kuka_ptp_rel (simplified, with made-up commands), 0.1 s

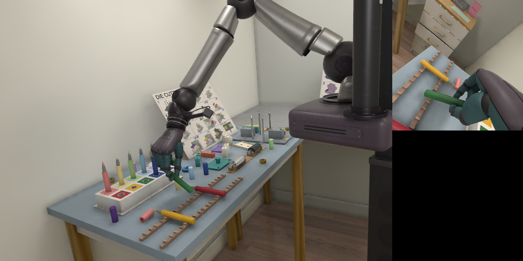R joints -25 53 25 95 42 28 -108, 347 435 88, -3 5 -100, -33 94 6, 4, tips 15 33 124, 16 59 125, 7 44 64, -10 41 57, -21 41 52. Torso joints 735. Base. Camera -356 853 420, 78 -58 -25, -61 -78 -11

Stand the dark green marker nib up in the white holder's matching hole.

PTP_REL {A1 1.95, A2 -0.04, A3 2.80, A4 1.31, A5 0.13, A6 -4.37, A7 -3.46}
GRIP(0.0)
